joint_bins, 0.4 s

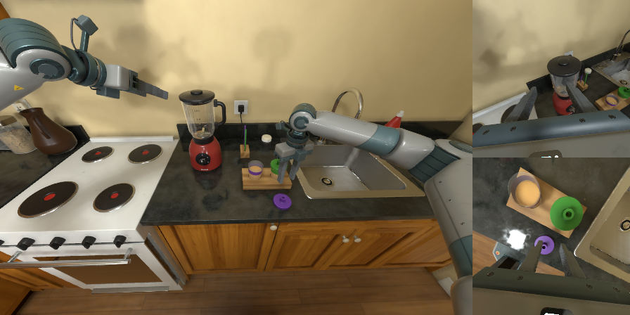R joints 86 40 -80 106 88 -98 44, 592 -200 108, 1 -1 -100, 37 -93 1, 46. L joints 99 61 -66 119 -111 70 -137, 679 275 410, 82 -27 -50, -31 -95 0, 76. Torso joints 737. Base. Head 0 38. Camera 142 1 565, 79 0 -62, 0 -100 0

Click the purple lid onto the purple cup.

120 131 126 142 121 132 139 91 128 128 128 128 128 128 128 151 128 128 128 128 128 128
